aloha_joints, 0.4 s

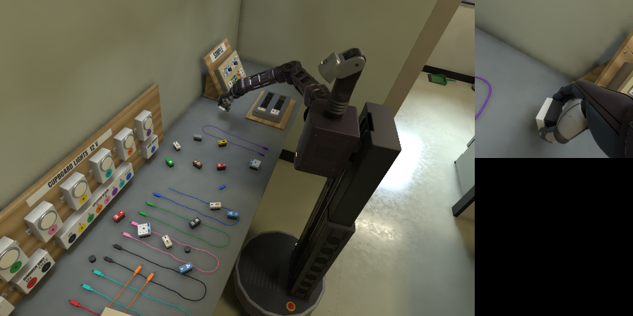R joints 79 70 -111 74 60 -31 60, 515 -492 67, 1 4 -100, 87 -50 -1, 38, tips 12 13 104, 19 65 105, 5 63 105, -8 36 47, -18 35 43. Torso joints 742. Base. Camera 224 846 1026, 10 -71 -70, -97 -23 10
[1.379, 1.224, -1.935, 1.295, 1.046, -0.544, 1.048, 0.47, 0.012, 0.013, 0.104, 0.019, 0.065, 0.105, 0.005, 0.063, 0.105, -0.008, 0.036, 0.047, -0.018, 0.035, 0.043, 0.742, 0.000, 0.000, 0.000]

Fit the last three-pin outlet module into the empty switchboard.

[1.071, 1.326, -1.637, 1.233, 2.051, -0.258, 0.225, 0.29, 0.013, 0.026, 0.103, 0.019, 0.059, 0.104, 0.005, 0.057, 0.103, -0.008, 0.036, 0.047, -0.018, 0.034, 0.044, 0.742, 0.000, 0.000, 0.000]
